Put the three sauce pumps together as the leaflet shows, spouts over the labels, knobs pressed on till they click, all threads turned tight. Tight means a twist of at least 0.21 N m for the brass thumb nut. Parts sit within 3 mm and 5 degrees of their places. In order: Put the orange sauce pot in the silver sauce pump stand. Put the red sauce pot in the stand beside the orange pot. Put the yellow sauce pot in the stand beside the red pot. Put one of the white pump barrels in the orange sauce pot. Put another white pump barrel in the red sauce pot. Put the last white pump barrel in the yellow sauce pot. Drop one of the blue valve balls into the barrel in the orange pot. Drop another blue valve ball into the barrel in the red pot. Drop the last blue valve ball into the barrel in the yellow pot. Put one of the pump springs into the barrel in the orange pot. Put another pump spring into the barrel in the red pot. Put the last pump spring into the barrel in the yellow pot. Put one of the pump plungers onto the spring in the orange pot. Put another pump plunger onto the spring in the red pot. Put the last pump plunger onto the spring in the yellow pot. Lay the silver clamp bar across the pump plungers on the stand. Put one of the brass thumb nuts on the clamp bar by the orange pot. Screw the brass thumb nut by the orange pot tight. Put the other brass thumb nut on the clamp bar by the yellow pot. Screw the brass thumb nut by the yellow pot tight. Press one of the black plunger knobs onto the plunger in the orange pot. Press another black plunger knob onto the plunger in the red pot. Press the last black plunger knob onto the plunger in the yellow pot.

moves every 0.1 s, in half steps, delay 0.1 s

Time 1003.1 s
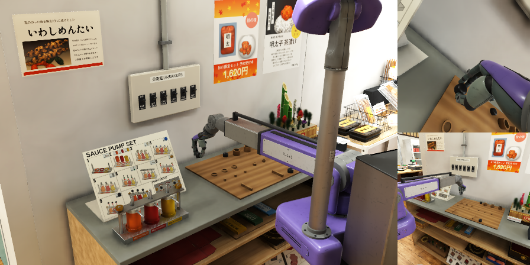C521 R500700703500600500434500576021t515529621i524565623m505565623r492528565l483531557e537651666

R460460395500482500500
R458468393498482500500
R456472395498482500500
R452476393498482502500
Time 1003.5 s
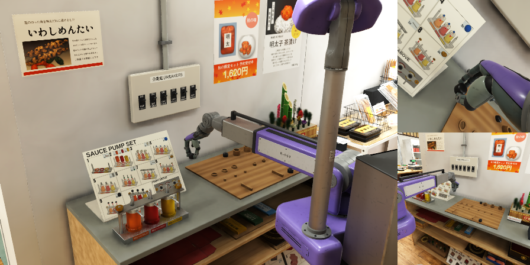C521 R492693682500600501426500567021t515529622i524565623m505565623r492528565l483531557e533644650

R450476395498482502500
R448474397498484500500
R448474399500484500500
R448474399500484500500
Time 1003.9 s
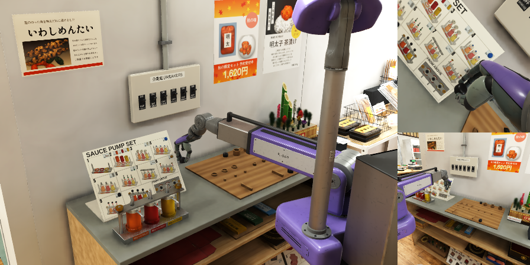C521 R481689661500600500419500558021t515529622i524565623m505565623r492528565l483531557e526640634

R448474399498482502500
R446472397498482502500
R446476397498482502500
R446480399500484500500
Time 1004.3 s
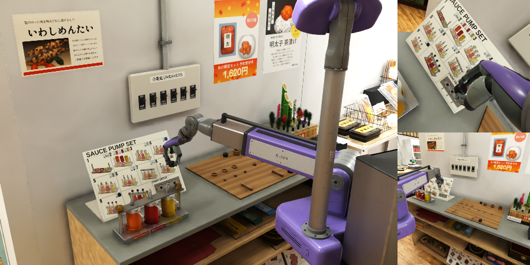C521 R470684641500600500413500549021t515529622i524565623m505565623r492528565l483531557e519636619

R444484399500484500500
R442484396498484500500
R444486397498482502500
R444488399498482502500
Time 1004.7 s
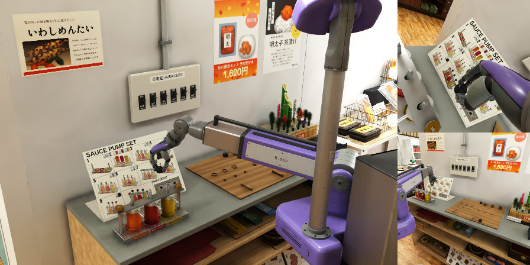C521 R459681621500600500408500539021t515529622i524565623m505565623r492528565l483531557e510634605

R444488397500482502500
R444490397500484500500
R444492397498484500500
R446494403498484500500
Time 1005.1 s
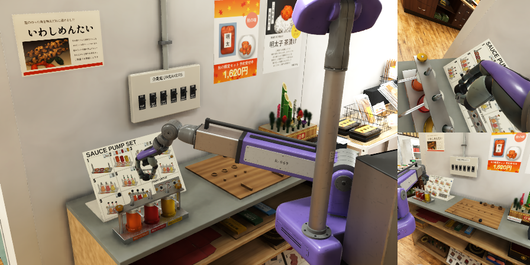C521 R447679601500600501404500528021t515529622i524565623m505565623r492528565l483531557e500632591

R451496409498484502500
R462502428500488502500
R473508446500490502500
R486518471
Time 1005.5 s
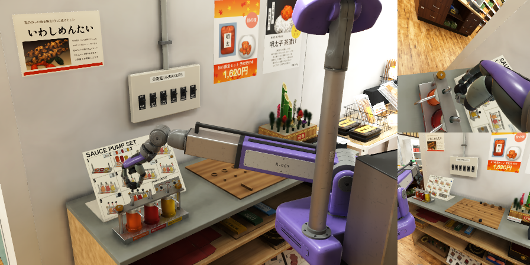C521 R438679584500600501402500519021t515529622i524565623m505565623r492528565l483531557e491632578

R495526490
R500520500
Rt502530487i497484495m500482492
hold
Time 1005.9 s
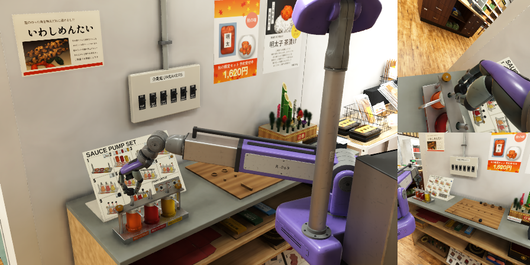C521 R436684582500600500401500517021t515529622i524565623m505565623r492528565l483531557e489635576

hold
hold
hold
R504498502
hold
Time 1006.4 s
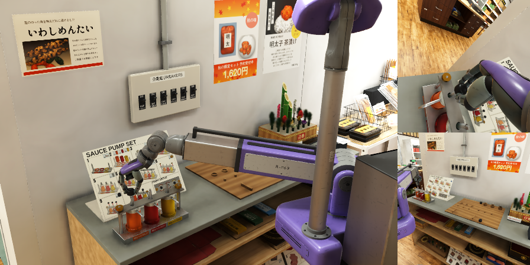C521 R436684582500600500401500517021t514529622i523565622m504565623r492528565l483531557e490636576

hold
hold
R504498498
R506498496
hold
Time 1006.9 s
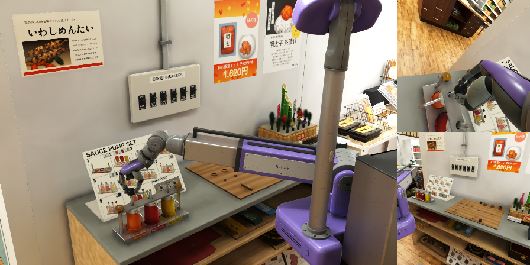C521 R437684582500600500401500517021t514529622i523565622m504565623r492528565l483531557e490636576

hold
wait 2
R502502500
R502506500
R502510500
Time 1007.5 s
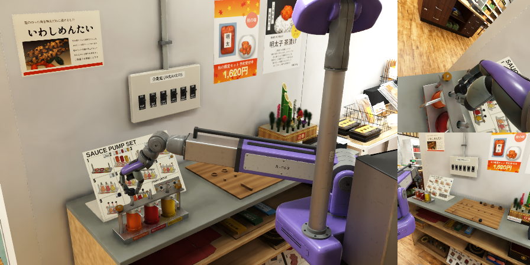C521 R437684581500600500401500517021t514529622i523565622m504565623r492528565l483531557e490636576

R502510500
R502510500
R502508500
R502508500
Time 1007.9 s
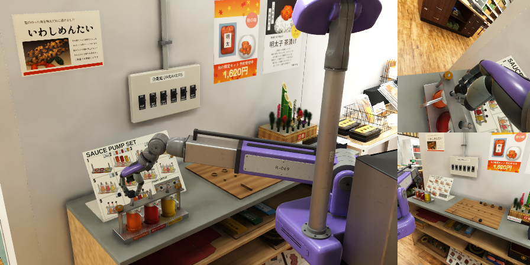C521 R437686581500600500401500517021t514529622i523565622m504565623r492528565l483531557e490638576

R502510500
R502510500
R502514500
R502518500
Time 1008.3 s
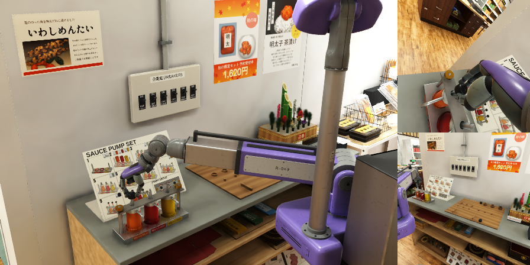C521 R437687581499600500401499517021t514529622i523565622m504565623r492528565l483531557e490639576

R502520502
R500498502t505531486i499485496m501483493
hold
hold
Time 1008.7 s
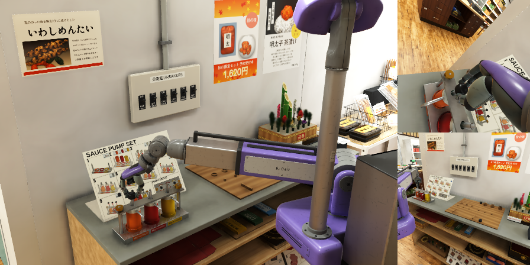C521 R437688581499600500401499517021t514529621i523565622m504564623r492528565l483531557e490639576

R504500500
hold
hold
R504496500
R504494498
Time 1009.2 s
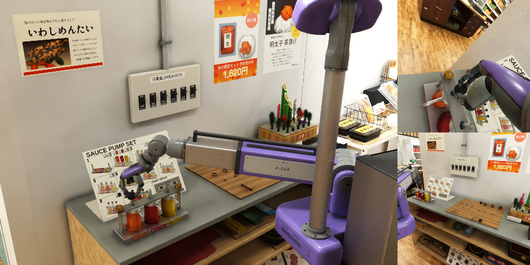C521 R437688581499600500401499517021t515529621i525565623m506565623r492528565l483531557e490639576

R504492498
R502492498
hold
hold
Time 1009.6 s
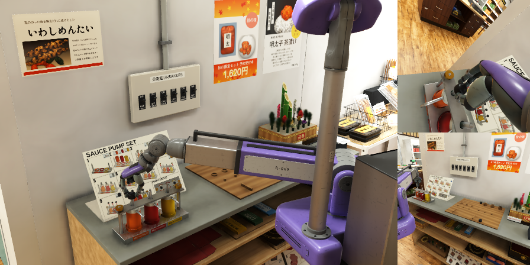C521 R437687581500600500401500517021t515529621i525565623m506565623r492528565l483531557e490639575

Rt502516494i498492498m500491496r500500499
R502496500t500501500i500501500m500501500r500500499
Rt500499500r499500500
R502494500i500501500r499500500
R502490500t500500499m500501500r500500499
R502484500t500500499i500501500r500500499
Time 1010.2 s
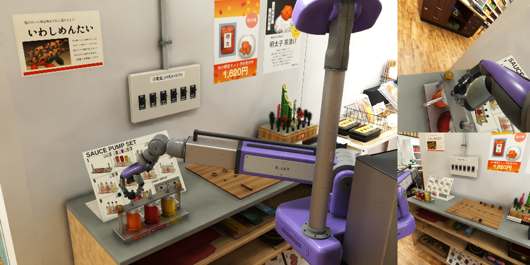C521 R437687581500600500401499517025t515526622i525567623m506567623r492528565l483531557e490638575

R502470500t500496500i500505500m500505500r501500500l500500501
R502458500t500493500i500509500m500508499r500501506l500499505
R502466500t500492500i499510500m500509499l500501508
Rt500495500i499506500l500501506
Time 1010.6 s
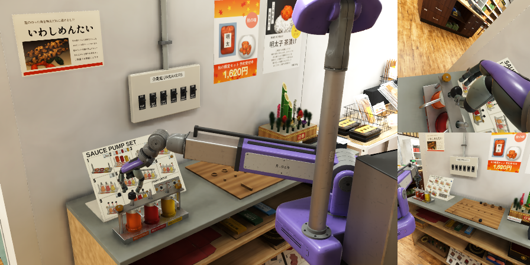C521 R437681581499600500401499517036t515522621i525573623m506573623r493529568l483530559e490634575

Ri499502500r499502506l499502508
Rm501501500r499502506
Rl500501506
R506488504r500501503l500501502
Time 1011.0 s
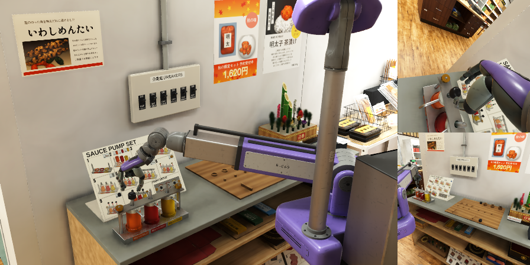C521 R437680581500600500401500517044t515518621i524577623m506577623r492531576l482532568e490633575

R509468511500502500500r500500501l500501502
R520452531500506500500
R535446556500510500500
R549454579500512500500
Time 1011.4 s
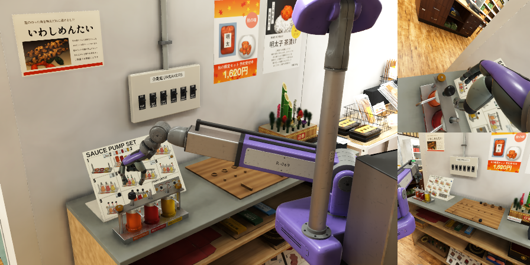C521 R439674585500600500402500519044t515518621i524577623m507577623r492531578l482532570e492628577

R557464593500516500500
R560476602500518500500
R560484602500518498500
R560490602500516498500
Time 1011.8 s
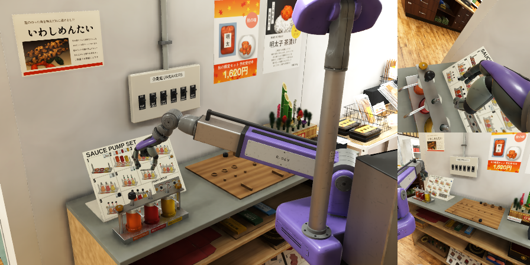C521 R450668603499600500405499530044t515518621i524577623m507577623r492531578l482533570e501623589

R562496602500516500500
R560502602500516500500
R560508602500518500500
R560514602502518498500
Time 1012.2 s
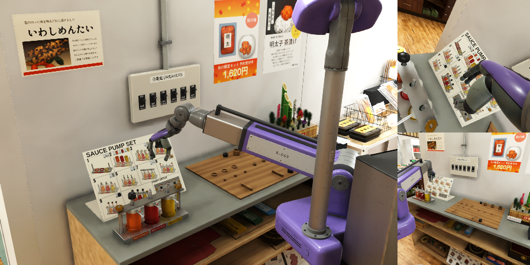C521 R462667623500600499408500540044t515518621i524577623m507577623r492531578l482533570e510622604

R562520602502518498500
R560524602502516500500
R560524600502516500500
R560524600502518500500
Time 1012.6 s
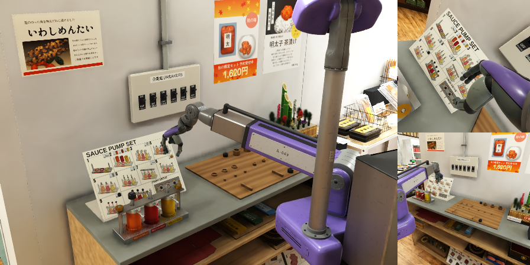C521 R472671641500600500413500549044t515518621i524577623m507577623r492531578l482533570e519625618

R560522600500518500500
R560520598500518500500
R560520602500518498500
R560518600502516498500
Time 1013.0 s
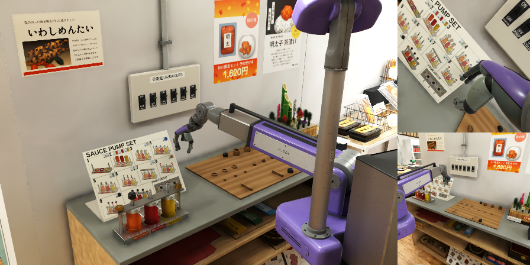C521 R483676661499600499419500559044t515518621i524577623m507577623r492531578l482533570e527629632

R560516602502516500500
R562516602502518500500
R562516602502518500500
R562514602502518500500
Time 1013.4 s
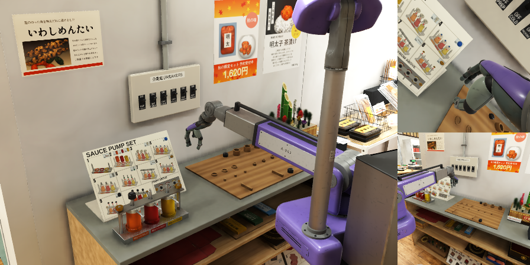C521 R496680684500600499428500569044t515518621i524577623m507577623r492531578l482533570e535632647

R562512600502518500500
R562514600500518500500
R560516600500516498500
R560520600502516498500
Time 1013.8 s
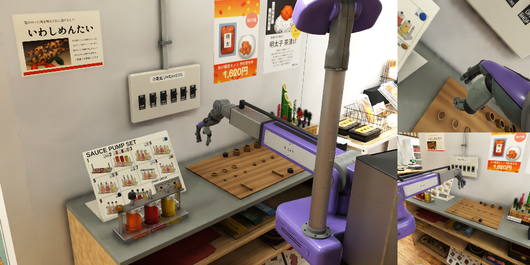C521 R508684703500600499436500577044t515518621i524577623m507577623r492531578l482533570e542635662

R560522598502516500500
R560524598502518500500
R560528600502518500500
R560534598502516500500
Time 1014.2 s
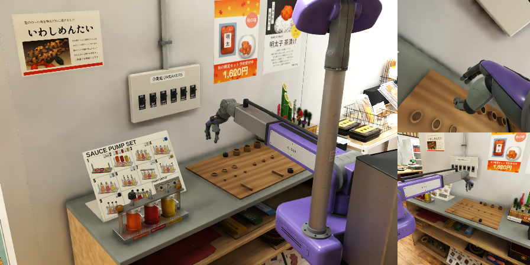C521 R520689723500600499446500584044t515518621i524577623m507577623r492531578l482533570e549639678

R558536596502516500500
R557540593500516500500
R555546591500516500500
R551554585502514500500
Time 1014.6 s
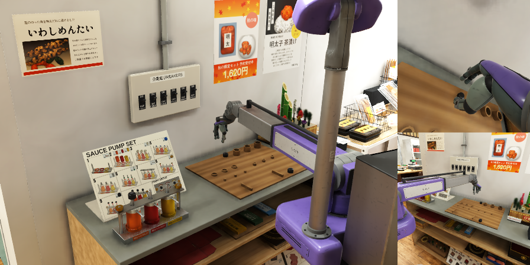C521 R529695740500600499454501589044t515518621i524577623m507577623r492531578l482533570e556645695

R544562571502512498500
R533564548502510498500
R517556525
R506538506
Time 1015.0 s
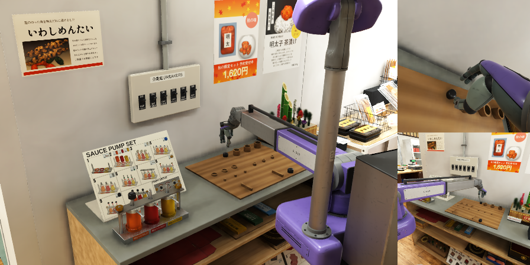C521 R538709755500600499462501592044t515518621i524577623m507577623r492531578l482533570e561656707

R502516500
R502504498
hold
hold
hold
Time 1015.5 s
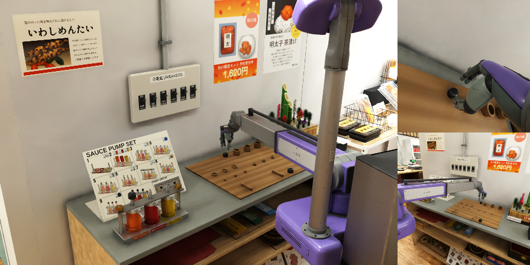C521 R538713756500600500462500593044t515518621i524577623m507577623r492531578l482533570e561660708

hold
hold
R500496496
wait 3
R502512502
R504528504
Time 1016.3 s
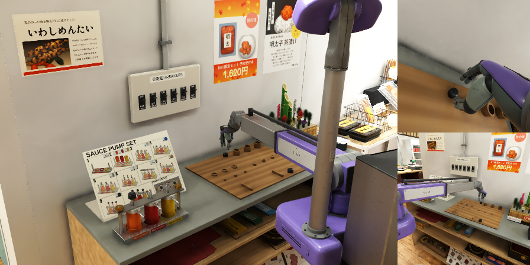C521 R538713755500600500462500593044t515518621i524577623m507577623r492531578l482533570e561660708

R504542506
R502544504
R502542502
R502532500
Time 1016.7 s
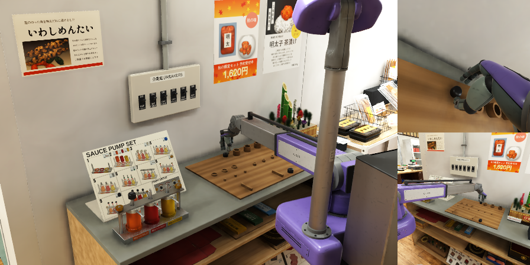C521 R538720757500600500462500593044t515518621i524577623m507577623r492531578l482533570e561667709

R502518498
hold
hold
hold
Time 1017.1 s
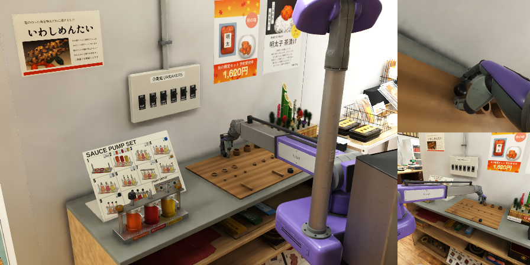C521 R538725757500600500462500593044t515518621i524577623m507577623r492531578l482533570e561671709

Rt500503500i500497500m500497500
Rt500504500i500495500m500496500
Ri500495500m500496500
Rt500503500i500495500m500496500
Rt500503500i500495500m500496500
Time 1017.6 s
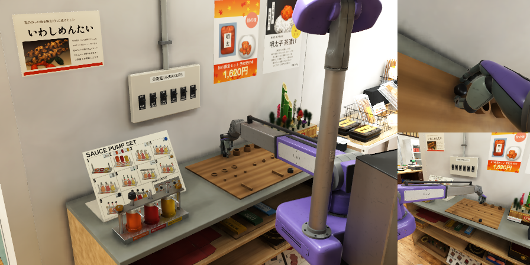C521 R538725757500600500462500593036t515522621i524572623m507573623r492531578l482533570e561671709

Rt500503500i500495500m500496500
Rt500503500i500495500m500496500
Rt500503500i500495500m500496500
Rt500504500i500495499m500496500
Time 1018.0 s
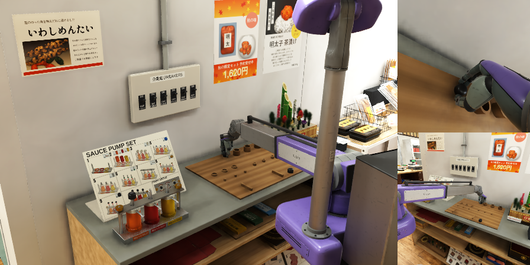C521 R538725757500600500462500593028t515524622i524567623m507569623r492531578l482533570e561671709

Rt500501500i500499500m500496500
Rt500499500m500496500
Rt500502500i500499500m499500500
Rt501515496i499493498m499495498r500499498l501499499
